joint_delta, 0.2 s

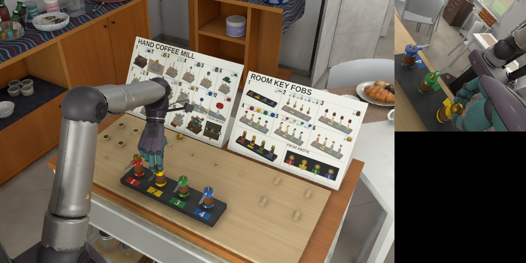R joints -25 34 -5 78 -6 103 166, 460 116 946, 0 -1 -100, -82 -57 1, 18, tips 15 29 124, 24 62 125, 6 62 125, -10 43 56, -22 42 51. Torso joints 585. Base. Camera -104 -610 1783, 56 55 -61, 69 -72 -1

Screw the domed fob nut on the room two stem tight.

R484520414479616524586485t503517495i499492498m500493497r500500500l500500500 B500500500
